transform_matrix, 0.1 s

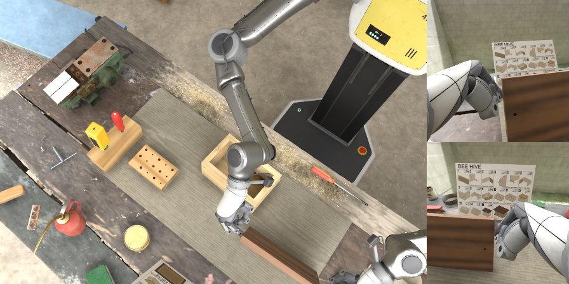R 775 -35 959, 8 53 -84, 99 -16 -1, 0, tips 23 48 86, 17 60 137, 7 47 81, -11 43 71. L 772 236 958, 34 -54 -77, -94 -17 -29, 0, tips 22 -47 87, 19 -47 133, 6 -47 81, -11 -43 72. Base. Camera 997 4 2055, -33 -23 -92, -61 79 2
right matrix: 0.141 0.987 0.082 0.775 0.829 -0.163 0.535 -0.035 0.541 -0.007 -0.841 0.959; gripper: 0.000; thumb: 0.023 0.048 0.086; index: 0.017 0.060 0.137; middle: 0.007 0.047 0.081; ring: -0.011 0.043 0.071
left matrix: -0.023 -0.941 0.339 0.772 -0.825 -0.173 -0.538 0.236 0.565 -0.292 -0.772 0.958; gripper: 0.000; thumb: 0.022 -0.047 0.087; index: 0.019 -0.047 0.133; middle: 0.006 -0.047 0.081; ring: -0.011 -0.043 0.072
base: 0.000 0.000 0.000

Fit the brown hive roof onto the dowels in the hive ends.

right matrix: 0.125 0.990 0.066 0.755 0.822 -0.141 0.552 -0.024 0.556 -0.014 -0.831 0.993; thumb: 0.023 0.048 0.087; index: 0.019 0.050 0.134; ring: -0.011 0.043 0.072
left matrix: -0.039 -0.944 0.327 0.753 -0.815 -0.160 -0.557 0.226 0.578 -0.288 -0.764 0.991; thumb: 0.023 -0.048 0.087; index: 0.020 -0.042 0.131
